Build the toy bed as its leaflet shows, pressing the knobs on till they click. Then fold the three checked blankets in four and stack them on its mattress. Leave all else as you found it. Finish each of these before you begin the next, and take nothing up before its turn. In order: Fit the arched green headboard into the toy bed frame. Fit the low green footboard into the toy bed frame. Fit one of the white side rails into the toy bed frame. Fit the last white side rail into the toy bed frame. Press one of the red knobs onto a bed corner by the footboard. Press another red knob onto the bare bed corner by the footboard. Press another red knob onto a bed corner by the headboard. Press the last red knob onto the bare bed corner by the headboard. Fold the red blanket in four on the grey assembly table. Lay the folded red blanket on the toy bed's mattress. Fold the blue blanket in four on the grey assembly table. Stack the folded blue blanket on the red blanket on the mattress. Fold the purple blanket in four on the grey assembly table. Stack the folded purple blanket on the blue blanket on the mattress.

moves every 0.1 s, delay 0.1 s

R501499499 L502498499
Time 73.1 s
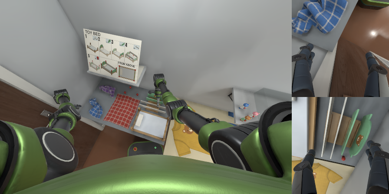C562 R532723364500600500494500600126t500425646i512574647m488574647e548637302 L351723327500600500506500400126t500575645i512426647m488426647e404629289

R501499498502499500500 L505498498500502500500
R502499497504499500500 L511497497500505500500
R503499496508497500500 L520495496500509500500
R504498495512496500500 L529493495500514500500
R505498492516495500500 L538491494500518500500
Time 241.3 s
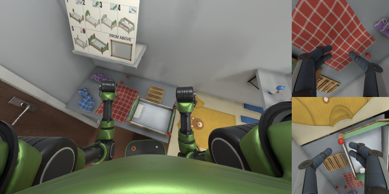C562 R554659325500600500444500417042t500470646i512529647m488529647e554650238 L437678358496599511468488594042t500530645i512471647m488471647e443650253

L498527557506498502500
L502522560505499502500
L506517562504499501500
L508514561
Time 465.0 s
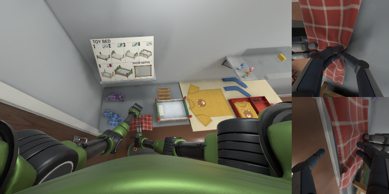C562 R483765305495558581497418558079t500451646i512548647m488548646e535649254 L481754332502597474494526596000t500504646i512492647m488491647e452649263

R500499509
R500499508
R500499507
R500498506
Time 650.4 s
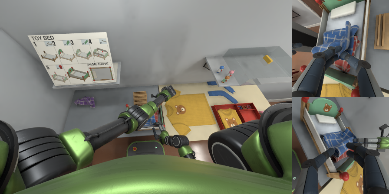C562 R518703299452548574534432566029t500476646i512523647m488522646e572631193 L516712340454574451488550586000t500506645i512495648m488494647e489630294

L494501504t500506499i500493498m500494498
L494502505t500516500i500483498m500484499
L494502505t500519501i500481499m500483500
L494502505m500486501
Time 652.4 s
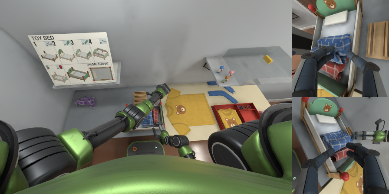C562 R518703299452548574534433566029t500476646i512523647m488522646e572631193 L506714346454574451489550586030t500524646i512477647m488477646e484631296

hold
L498496498501501499500t500508500i500492500m500492500
L495493497503502497500
L492488494506503495500
L488485491509504493500
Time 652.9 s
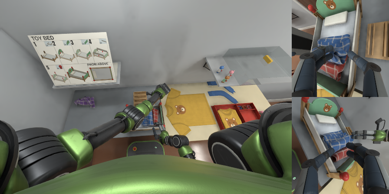C562 R518703299452548574534433566029t500476646i512523647m488522646e572631193 L506713346454574452490550586040t500529646i512473647m488472647e482633294

L486486485512505490500
L485491479514506489500i500499500m500499500
L485495474515506487500
L486499471516505487500
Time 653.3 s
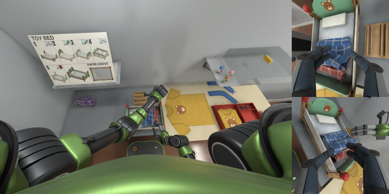C562 R518703299452548574534433566029t500476646i512523647m488522646e572631193 L503709343459583463498540592046t500532646i512469647m488469647e472644281

L486500471516505487500
L486501471516504487500
L486502471516503487500
L487504472516502487500
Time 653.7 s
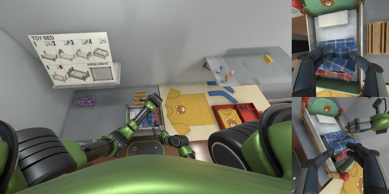C562 R519703293452548574534432566029t500476646i512523647m488522646e573631187 L500709329470593480508524597046t500532646i512469647m488469647e460652257

L490511478513502490500
L494518485509502493500
L498522492
L500523496
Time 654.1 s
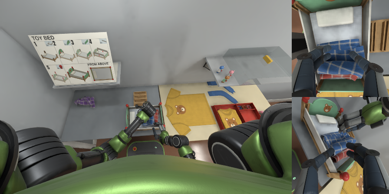C562 R519703293452548574534432565029t500476646i512523647m488522646e573631187 L497712322481598495512508599046t500532646i512469647m488469647e448655244

L501519499
L501515500
L504509500
L507505500
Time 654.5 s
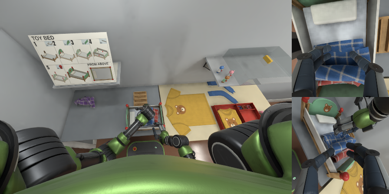C562 R519703293452548574534432566029t500476646i512523647m488522646e573631187 L498719321482598496513506599046t500532646i512469647m488469647e447655242

L510502500
L511500500
L512498500
L512497500
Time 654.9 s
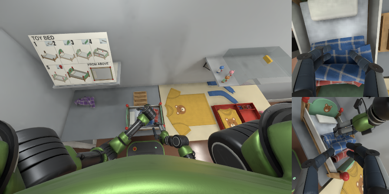C562 R519703293452548574534432566029t500476646i512523647m488522646e573631187 L500720321482598496513506599046t500532646i512469647m488469647e449655244

L513496501
L513495501
L513494501
L512493500
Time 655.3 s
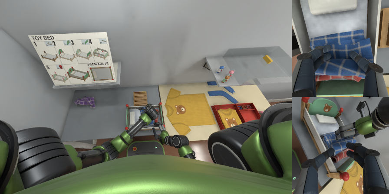C562 R519703293452548574534432566029t500476646i512523647m488522646e573631187 L504719322482598496513506599046t500532646i512469647m488469647e451654246

L511492500
L512491500
L512491500
L512491501
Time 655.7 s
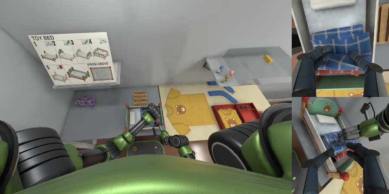C562 R519703293452548574534432566029t500476646i512523647m488522646e573631187 L508717322482598496513506599046t500532646i512469647m488469647e453654248

L511491501
L512491501
L512491500
L513492500
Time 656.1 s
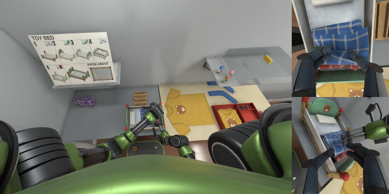C562 R519703293452548574534432566029t500476646i512523647m488522646e573631187 L512714322482598496513506599046t500532646i512469647m488469647e455654249

L512493500
L512493501
L512493501
L511493501
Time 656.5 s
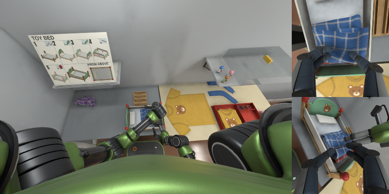C562 R519703293452548574534432566029t500476646i512523647m488522646e573631187 L516712322482598496513506599046t500532646i512469647m488469647e458653251

L510492500
L508489500
L505487500
L503484500
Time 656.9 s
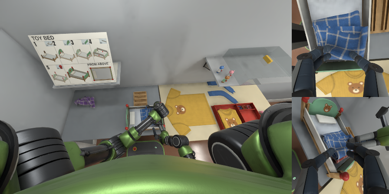C562 R519703293452548574534432566029t500476646i512523647m488522646e573631187 L519709322482598496513506599046t500532646i512469647m488469647e460653252

L500483500
L498482499
L498486499
hold
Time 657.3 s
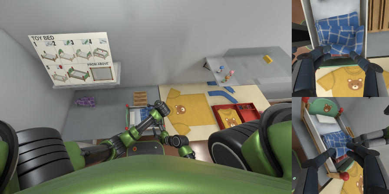C562 R519703293452548574534432566029t500476646i512523647m488522646e573631187 L520704323482598496513506599046t500532646i512469647m488469647e460653253

hold
hold
hold
hold
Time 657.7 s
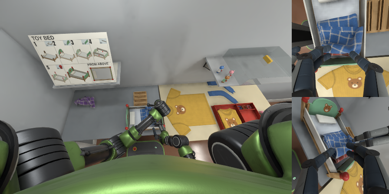C562 R519703293452548574534432566029t500476646i512523647m488522646e573631187 L519703322482598496513506599046t500532646i512469647m488469647e460653253

hold
L499500500
hold
L499500501
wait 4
L498501501501499499500
L495503504502498499500
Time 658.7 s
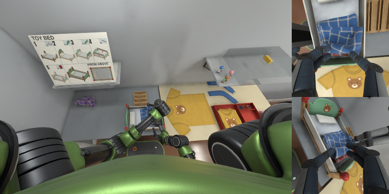C562 R519703293452548574534432566029t500476646i512523647m488522646e573631187 L519703323482598496513506599046t500532646i512469647m488469647e460653253

L491505508504497498500
L488507512505496497500
L485509515506495496500
L483511517507494495500
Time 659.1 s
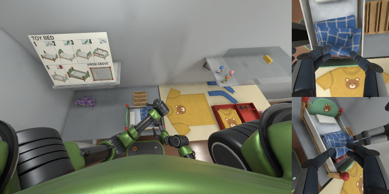C562 R519703293452548574534432566029t500476646i512523647m488522646e573631187 L517704325484599499510503599046t500532646i512469647m488469647e459653252

L482512518508494496500
L481512518509494496500
L481512518509494496500
L482512518509494496500
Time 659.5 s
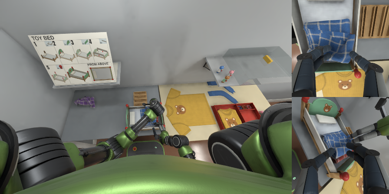C562 R519703293452548574534432566029t500476646i512523647m488522646e573631187 L513708330488599505504495600046t500532646i512469647m488469647e456654251

L483515516508494496500
L486518514507495497500
L490520509506496498500
L494519505504498499500
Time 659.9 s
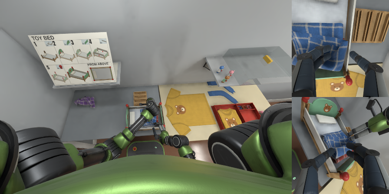C562 R519703293452548574534432566029t500476646i512523647m488522646e573631187 L508712336491599513497487599046t500532646i512469647m488469647e453654249

L497517501
L499513500502500500500
hold
hold
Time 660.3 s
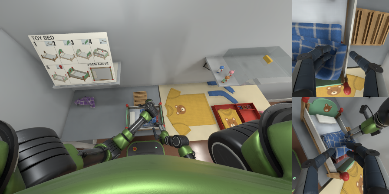C562 R519703293452548574534432566029t500476646i512523647m488522646e573631187 L506717337492598516495483598046t500532646i512469647m488469647e453654249

hold
hold
hold
L499500500498500500500t500494500i500505500m500505500
L500500500497500500500
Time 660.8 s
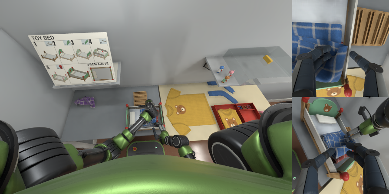C562 R519703293452548574534432566029t500476646i512523647m488522646e573631187 L506718337492598517496482598046t500532646i512469647m488469647e453654248

L500500500496500499500i500505500m500505500
Lt500494500i500505500m500505500
L500501499497500499500t500494500i500505500m500505500
L500501499497500500500t500494500i500505500m500505500
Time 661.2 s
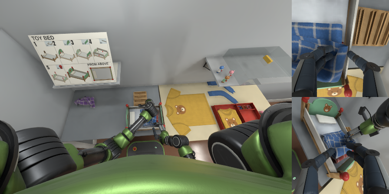C562 R519703293452548574534432566029t500476646i512523647m488522646e573631187 L506719337492599514495486599032t500525646i512475647m488475646e454654249

L499502498496499500500t500494500i500505500m500505500
L499502499495499500500t500494500i500505500m500505500
L499503498494499500500t500494500i500505500m500505500
L500503498493500500500t500494500i500505500m500505500
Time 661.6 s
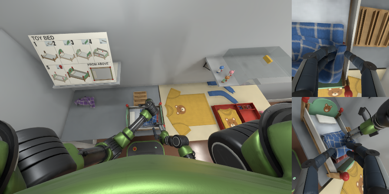C562 R519703293452548574534432566029t500476646i512523647m488522646e573631187 L506719337492599509495490599020t500517646i512481647m488481647e454654250

L500503498493500499500t500494500i500505500m500505500
L500502499493500499500t500494500i500505500m500505500
Lt500494500i500505500m500505500
L499500500496499500500t500494500i500505500m500505500
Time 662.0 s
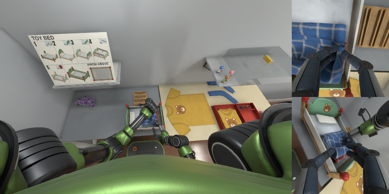C562 R519703293452548574534432566029t500476646i512523647m488522646e573631187 L506720336493600502495497600007t500511646i512486647m488486647e456654252

L499500500t500494500i500505500m500505500
L499500501t500494500i500506500m500505500
L500500501499500500500t500494500i500506500m500505500
Lt500495499i500507499m500506499
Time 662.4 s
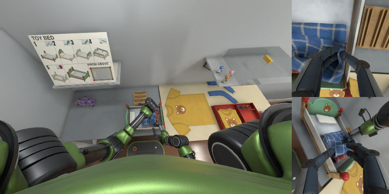C562 R519703293452548574534432566029t500476646i512523647m488522646e573631187 L506720337493600499494500600000t500506647i512490648m488490647e456653254

Lt500497498i500509498m500507499
Li500505498m500508499
Li500504498m500508499
L499500499t500492497i500506498m500505498
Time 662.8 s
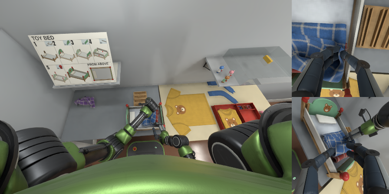C562 R519703293452548574534432566029t500476646i512523647m488522646e573631187 L506720337493600499494501600000t500508647i512492648m488493648e457653254

Lt500486494i500511496m500508496
Lt500480490i500515493m500512493
Lt500479489i500517492m500515492
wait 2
L498499499
L497498499
L495497498
L493496498
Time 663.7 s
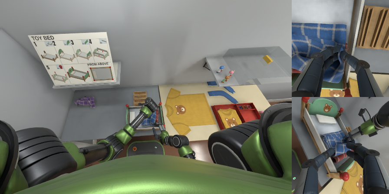C562 R519703293452548574534432566029t500476646i512523647m488522646e573631187 L506720337493600499494501600000t500506647i512492648m488493647e456653254

L491496497499500500500
L489497496498500500500
L488498496497500500500
L488498496497500500500
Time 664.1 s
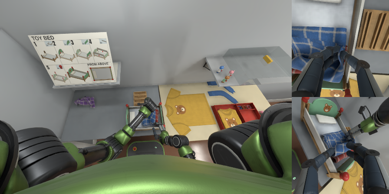C562 R519703293452548574534432566029t500476646i512523647m488522646e573631187 L504719336493600498494501600000t500506647i512492648m488493647e455654252

L488499496497500499500
L488499495496499499500
L488500495496499500500
L488501496496499500500
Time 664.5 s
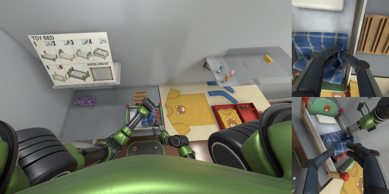C562 R519703293452548574534432566029t500476646i512523647m488522646e573631187 L500719335493600495494505600000t500506647i512492648m488493647e454654251

L489501496496500500500
L490502496
L492501497497500500500
L494501498
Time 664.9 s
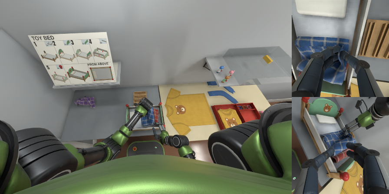C562 R519703293452548574534432566029t500476646i512523647m488522646e573631187 L497719333494599490494509599000t500506647i512492648m488493647e453654251

hold
hold
hold
hold
Lt500481490i500516493m500513494
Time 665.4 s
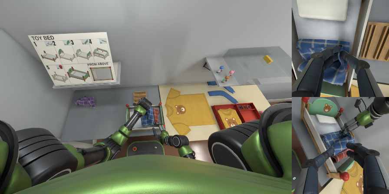C562 R519703293452548574534432566029t500476646i512523647m488522646e573631187 L496720333493599489493511599000t500506647i512492648m488493647e452654251

Lt500499500i500498501m500496502
L499499499t500539506i500462505m500460506
Lt500563501i500444502m500436500
Lt500562497i500441497
L499500500t500543492i500461493m500463493
Lt500532489i500481494
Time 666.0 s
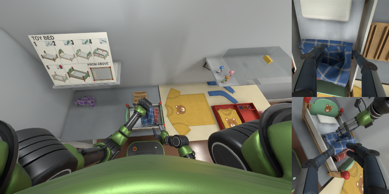C562 R519703293452548574534432565029t500476646i512523647m488522646e573631187 L496720332493599489493511599091t500551652i512445653m488442652e452654250

L499499502t500522491
L499497502t500518492
L499494502t500514493
L499493501t500509495
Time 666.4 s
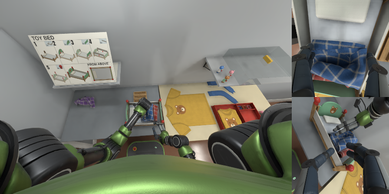C562 R519703293452548574534432566029t500476646i512523647m488522646e573631187 L495720332493599488493512599126t500578644i512426647m488427647e452654250

L499491501t500506496
L499489502t500504497
L499487502t500503498
L499486502t500501500
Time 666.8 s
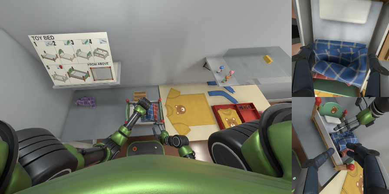C562 R519703293452548574534432565029t500476646i512523647m488522646e573631187 L495718333494599488493512599126t500582642i512426647m488427647e452654250

L499487500t500493504
L499488499t500491505
R500499499 L499491497
R501499498 L499493494499500499500
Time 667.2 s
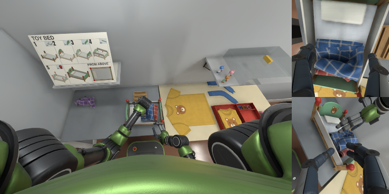C562 R514709293452548574534432566029t500476646i512523647m488522646e567636187 L489719334493599489493511599126t500579644i512426647m488427647e446659251

R502499498 L500495490
R504499498 L500496487498500498500
R505499498 L501495484498500498500
R506499498 L501494482497500497500
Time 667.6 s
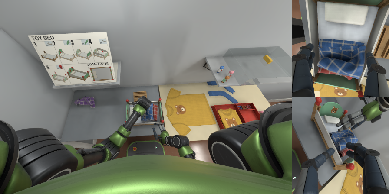C562 R520703292452548574534432566029t500476646i512523647m488522646e571630186 L495712331494599488493512599126t500576646i512426647m488427647e451654248

R506499497 L501494481497500497500
R506499497 L501494480497500497500
R506499497 L501494480497500498500
R506499498 L501494481497500498500
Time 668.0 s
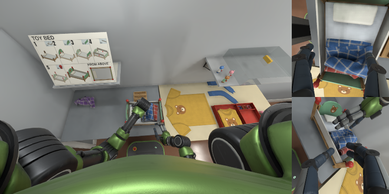C562 R522703292452548574534432565029t500476646i512523647m488522646e564630184 L496710325497599485494515599126t500576646i512426647m488427647e449655245

R507499498 L501494480497500498500
R507499498 L501496480497500498500
R507499498 L502496480498500498500
R506499498 L502498479498500498500
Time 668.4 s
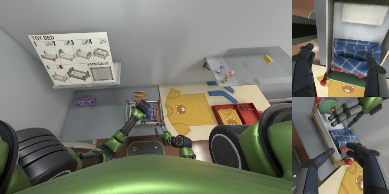C562 R524703291452548574534432565029t500476646i512523647m488522646e555629183 L496709319499598482494518598126t500576646i512426647m488427647e447655242

R505499498 L503499479
R504499498 L503500480
L504501480
L504501481
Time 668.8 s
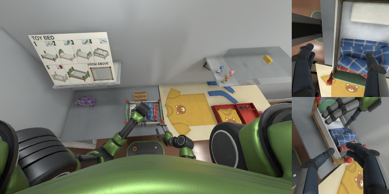C562 R526702291452548574534432565029t500476646i512523647m488522646e547629183 L497708313501598481495519598126t500576646i512426647m488427647e444655239

R501500500 L503501486
hold
hold
hold
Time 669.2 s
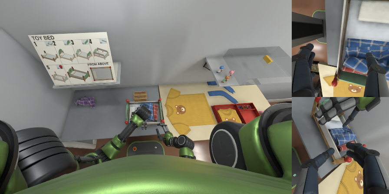C562 R526702291452548574534432566029t500476646i512523647m488522646e545629184 L498709308501598481495519598126t500576646i512426647m488427647e442655237

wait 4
R500500501
hold
hold
hold
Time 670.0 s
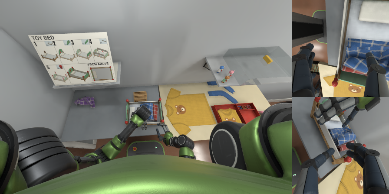C562 R526702291452548574534432565029t500476646i512523647m488522646e545629184 L498709308501598481495520598126t500576646i512426647m488427647e442655237

hold
L501501497
L502502495
L504504491
L506505488
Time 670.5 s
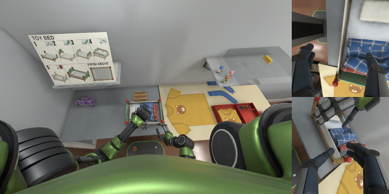C562 R526702291452548574534432565029t500476646i512523647m488522646e545629184 L498709307501598481495520598126t500576646i512426647m488427647e442654236

L507507485
L508508484500499500500
L509510483
L509511484
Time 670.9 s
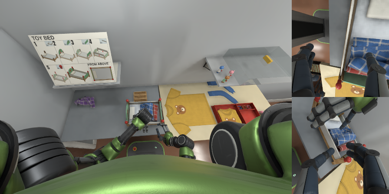C562 R526702291452548574534432565029t500476646i512523647m488522646e545629184 L501711303501598481494519598126t500576646i512426647m488427647e441654236

L508513488
L506513493
L505512496
L503510498
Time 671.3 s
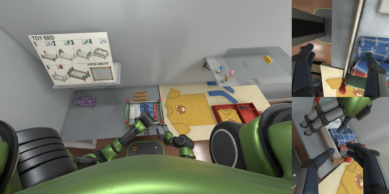C562 R526702291452548574534432565029t500476646i512523647m488522646e545629184 L503715300501598481494519598126t500576646i512426647m488427647e440654235

L502509499
L501508500
L500508500
L500508500
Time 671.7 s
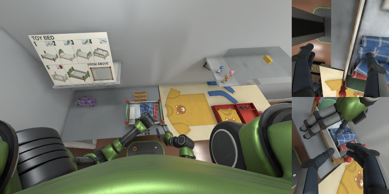C562 R526702291452548574534432565029t500476646i512523647m488522646e545629184 L504718299501598480494520598126t500576646i512426647m488427647e440654236

L498506500
L497504499
L495502499
L493501499
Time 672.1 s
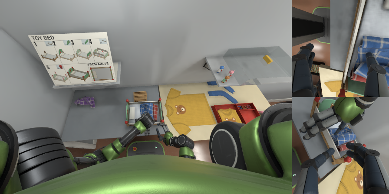C562 R526702291452548574534432565029t500476646i512523647m488522646e545629184 L503720299501598480494520598126t500576646i512426647m488427647e440654236

L492500500
L491500500
L490500500
L490500499
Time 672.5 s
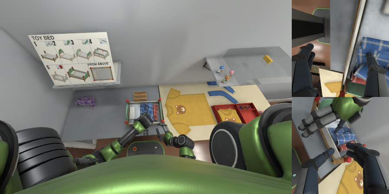C562 R526702291452548574534432565029t500476646i512523647m488522646e545629184 L501720299501598481494520598126t500576646i512426647m488427647e439654234

L490500499
L491500499
hold
hold
